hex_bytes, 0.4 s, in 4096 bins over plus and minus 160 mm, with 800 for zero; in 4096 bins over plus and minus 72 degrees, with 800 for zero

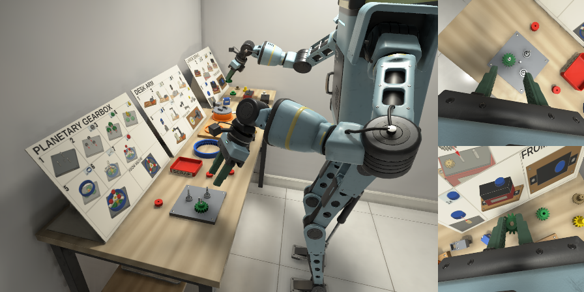R 60 440 1613, -47 84 27, 49 0 87, 20. L -7 453 630, -47 87 -12, -23 1 97, 50. Base. Camera 576, 0 49 87, 100 0 0

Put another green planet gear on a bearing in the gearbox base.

80B8027EC800800800EC28008008008008008008CB80080C800
